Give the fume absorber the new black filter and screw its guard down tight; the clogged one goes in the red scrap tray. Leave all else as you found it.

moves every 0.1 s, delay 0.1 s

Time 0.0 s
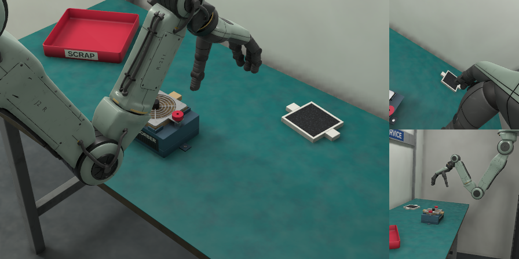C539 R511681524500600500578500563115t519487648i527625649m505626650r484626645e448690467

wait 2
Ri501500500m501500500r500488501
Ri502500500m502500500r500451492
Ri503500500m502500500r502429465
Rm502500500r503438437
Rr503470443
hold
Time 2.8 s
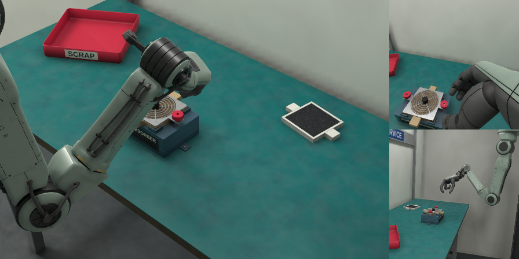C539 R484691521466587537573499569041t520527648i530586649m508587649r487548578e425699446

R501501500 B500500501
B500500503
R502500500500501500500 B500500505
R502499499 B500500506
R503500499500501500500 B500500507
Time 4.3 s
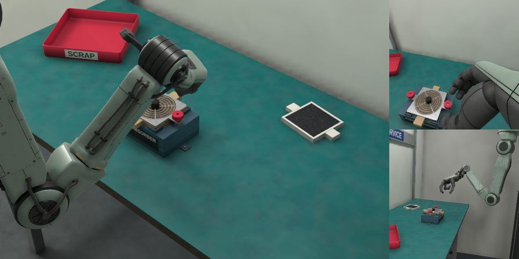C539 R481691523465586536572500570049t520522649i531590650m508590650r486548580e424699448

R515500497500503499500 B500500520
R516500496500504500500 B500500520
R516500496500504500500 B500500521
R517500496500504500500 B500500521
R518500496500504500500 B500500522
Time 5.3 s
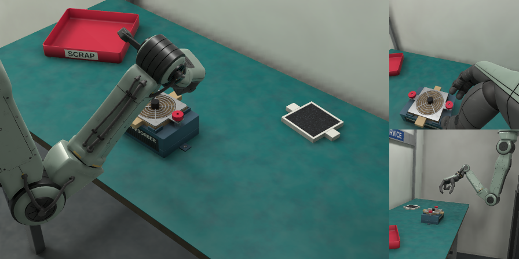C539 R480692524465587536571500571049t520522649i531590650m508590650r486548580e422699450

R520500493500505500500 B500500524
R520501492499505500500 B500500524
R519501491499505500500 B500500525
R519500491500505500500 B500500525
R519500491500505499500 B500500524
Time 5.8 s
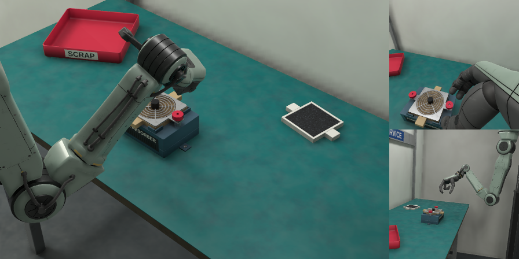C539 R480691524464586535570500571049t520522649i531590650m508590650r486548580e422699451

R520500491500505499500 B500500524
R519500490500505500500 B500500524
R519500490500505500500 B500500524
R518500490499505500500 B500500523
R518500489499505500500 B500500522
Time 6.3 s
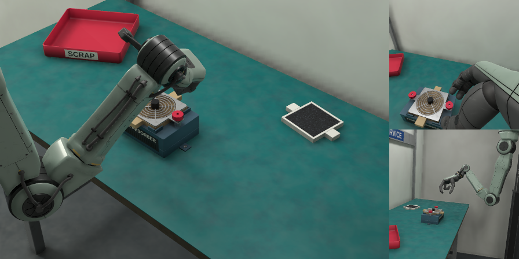C539 R481691524465586536571500571049t520522649i531590650m508590650r486548580e421699452

R518500489500505500500 B500500522
R517500489500504499500 B500500521
R516500489500504499500 B500500521
R515500490500504500500 B500500520
R514500490500504500500 B500500519
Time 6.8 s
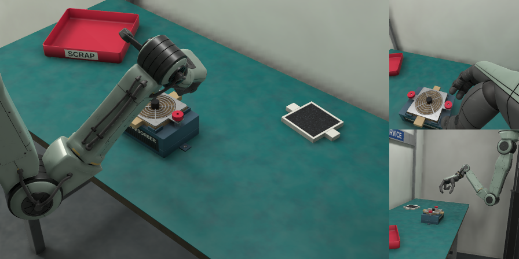C539 R481692523465587536571500570049t520522649i531590650m508590650r486548580e421698453

R514500489499504500500 B500500518
R513500490499504500500 B500500517
R513500490500504500500 B500500516
R512500490500504500500 B500500515
R511500491500503500500 B500500514
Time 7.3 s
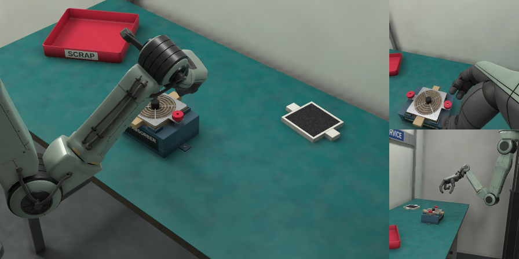C539 R482691523465586536572500570049t520522649i531590650m508590650r486548580e421698454

R510500492500503500500 B500500513
R509500492500503499500 B500500512
R508500492500503499500 B500500510
R508500493500502500500 B500500509
R507500494500502500500 B500500508
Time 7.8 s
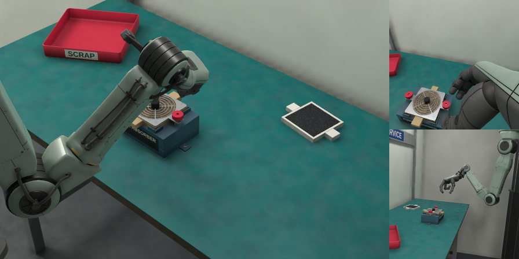C539 R483692522466587537572499569049t520522649i531590650m508590650r486548580e420698454

R506500495499502500500 B500500507
R505500495 B500500505
R504500495500501500500 B500500503
R504500496 B500500502
R501500499
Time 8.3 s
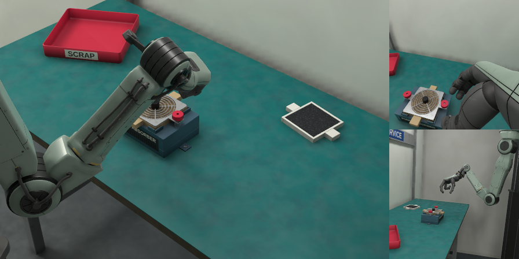C539 R484692521466587536573500569049t520522649i531590650m508590650r486548580e421698454

R498500500 B501500500
R498500498 B503500500
R499500495 B506500500
R499500493 B508500500
R498500491 B509500499
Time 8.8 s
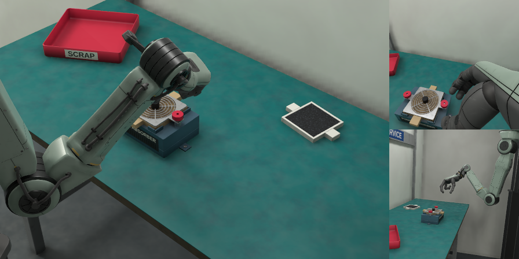C539 R484691521466587537573500569049t520522649i531590650m508590650r486548580e421698455

R497500489 B511500499
R496500487 B513500500
R497500486 B514500500
R497500487 B515500500
R497500486 B515500500
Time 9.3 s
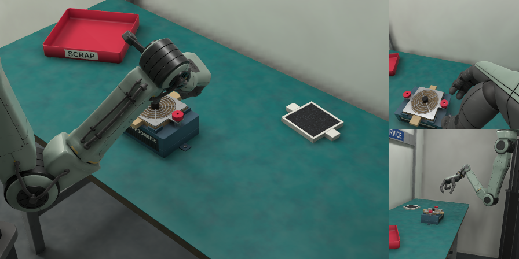C539 R484691520466587537573500568049t520522649i531590650m508590650r486548580e420699459

R496500485 B515500500
R496500485 B515500500
R497500486 B515500500
R497500487 B514500500
R497500488 B512500500
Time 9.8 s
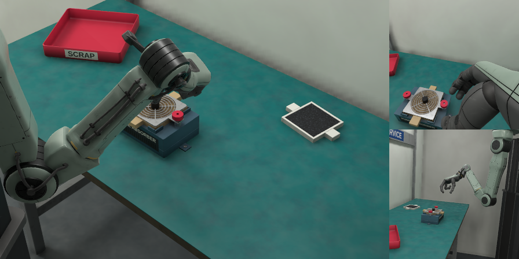C539 R484691521466587537573499568049t520522649i531590650m508590650r486548580e419699465

R498500490 B510500500
R498500491 B509500500
R498500494 B507500500
R499500497 B504500500
R500500498
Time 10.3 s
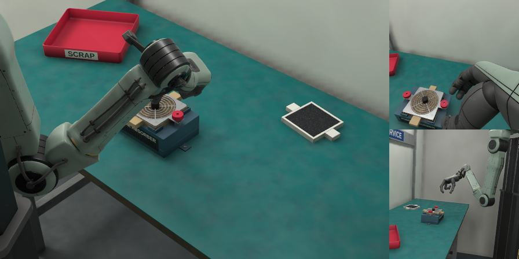C539 R484691521466587537573500569049t520522649i531590650m508590650r486548580e418699469

hold
hold
hold
hold
hold
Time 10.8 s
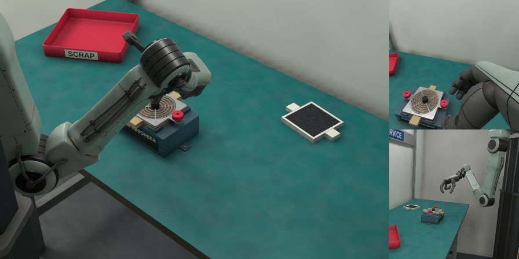C539 R484691521466587537573500569049t520522649i531590650m508590650r486548580e418699469

hold
R500501499e496496500
Re492491499
Re490488499
Re489486499
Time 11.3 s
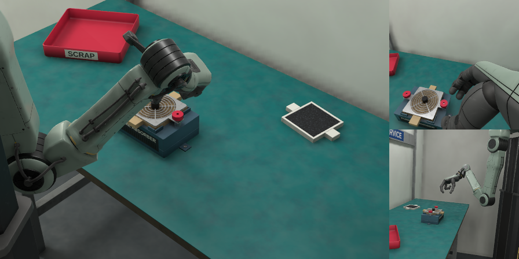C539 R484692521466587537573500569049t520522649i531590650m508590650r486548580e417697469

Re488484499
Re487482499
Re487481499
Re487480499
Re489481499
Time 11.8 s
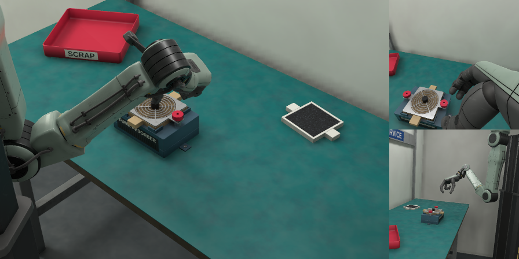C539 R484692521466587536573500569049t520522649i531590650m508590650r486548580e411688469

Re490483499
R500499500e492485499
Re494487499
hold
Re497495500
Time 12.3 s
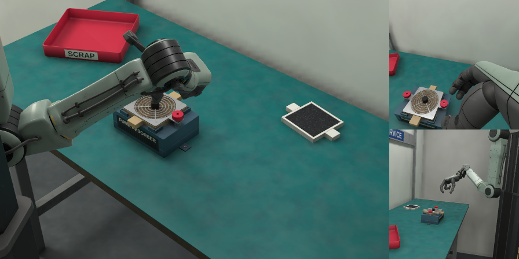C539 R484692521466587537573500569049t520522649i531590650m508590650r486548580e406679468

hold
hold
hold
hold
R501505506500502500500
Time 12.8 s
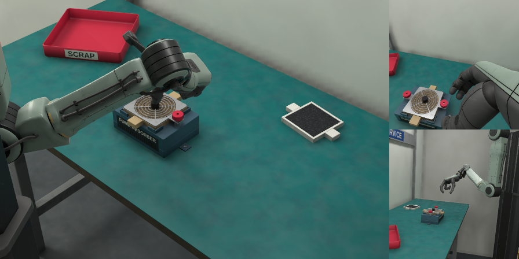C539 R484692521466587537573500569049t520522649i531590650m508590650r486548580e405678468

R502511513499504499500
R502517518497511498500
R502520520495518496500
R501518517494522495500
R500514514493523496500
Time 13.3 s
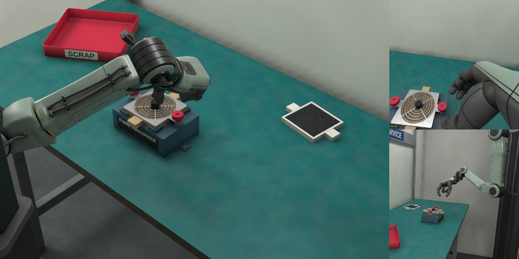C539 R485699528474589537583501556049t520522649i531590650m508590650r486548580e399678466

R500511511493523496500
R501511510493523497500
R501510510493522498500
R500509509493522498500
R500508509493523499500
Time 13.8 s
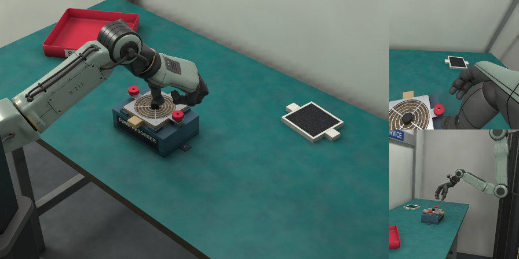C539 R486706534495595530599501513049t520522649i531590650m508590650r486548580e393677459

R501509509492524500500
R502509509491525501500
R502508509491526502500
R502508508492526503500
R501509507492526504500
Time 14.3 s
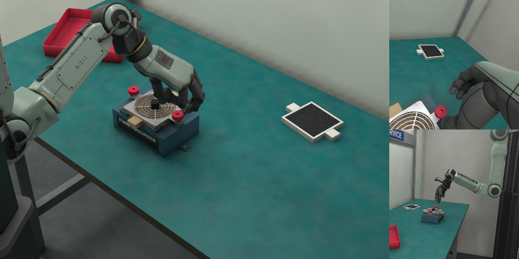C539 R487711538505599515594500466049t520522649i531590650m508590650r486548580e405678466

R501510506492526505500
R502510506493524505500
R502511505494521505500
R502511503496513504500
R501510500498505502500
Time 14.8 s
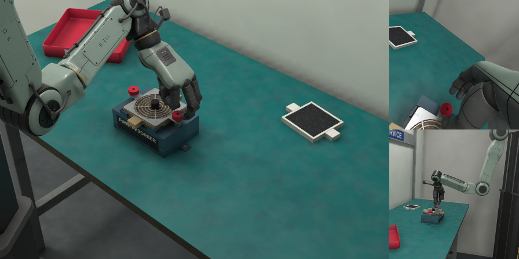C539 R488717541501600501571500429049t520522649i531590650m508590650r486548580e417676486

R500508499
R499506499
R500503500
hold
hold
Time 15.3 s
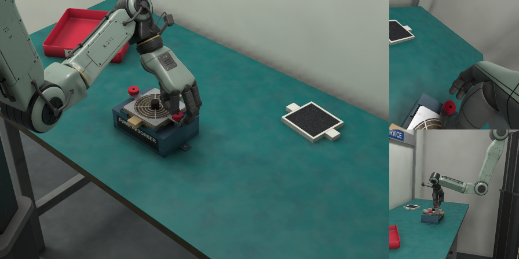C539 R488721541500600500569500428049t520522649i531590650m508590650r486548580e418675488

R500500500
Rt500502500i500498500m500498500
R499501500t500506500i500495500m500495500
R499503500t500509500i500492500m500492500
R499504500t500511500i500490500m500490500
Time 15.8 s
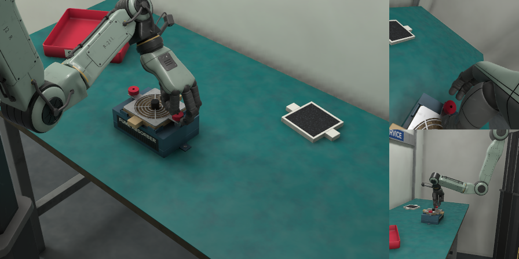C539 R488721541500600500569500428045t520524649i531588650m508588650r486548580e418675488

R499503500t500510500i500489500m500489500
R499502500t500510500i500489500m500489500
R499501500t500501500i500496500m501500500
R499501499500500501500t501507497i499498498m500499498r500500499
Rt502522492i498492496m499492495r500500496
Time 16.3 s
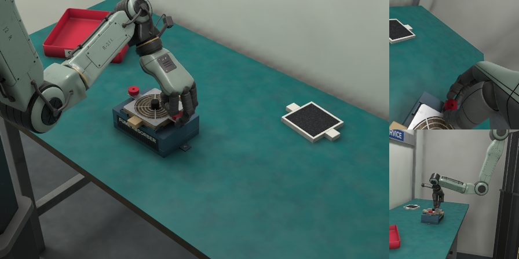C539 R487722541501600500569500428021t520535649i531575651m508575650r486548580e418675487

R500501500500499500500t503529489i498487495m499487494
R500500499500498500500t503531488i498485495m499487495r500500496
R500500499500494500500t503531487i498484494m500488494r500500497
R500500499500487500500t502533487i498482494m500486494r500500497
R500500499500475500500r500501497
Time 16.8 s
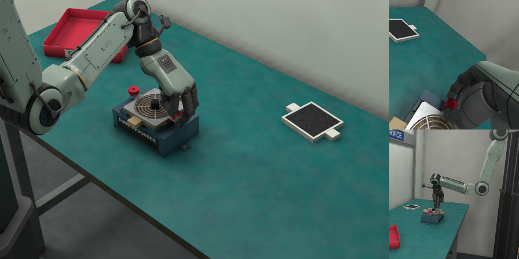C539 R487722541500600500574500433017t521538647i531575649m508574648r486548574e417676486

R500500498500464500500i497482494r500501497
R499500498501460500500
R499500499501461499500t504533486m499485494r500501497
R500500499500464499500
R500500499500466500500
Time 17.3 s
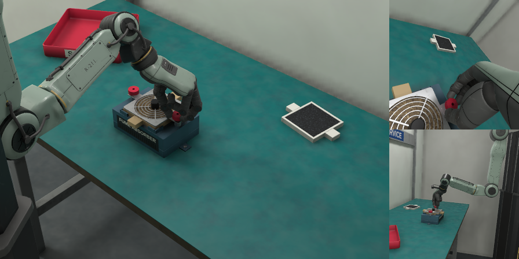C539 R487722541500600500600500493017t520538647i531575649m509574648r486550570e408678471

R500500499501469500500r500501498
R500500499501471499500
R499500499501472499500
R500500499501472500500
R500500499500472500500
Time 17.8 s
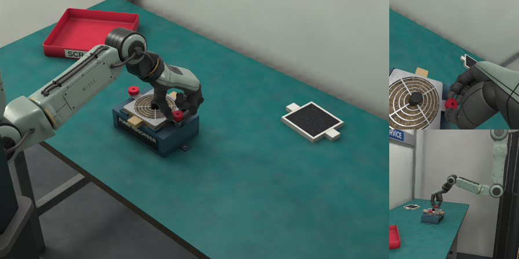C539 R487722541500600500588500547017t520539647i531575649m508574649r486551568e402678463

R500500499500473500500
R500500499500473500500
R500500499500472501500
R500501499500471501500
R500501499500470500500
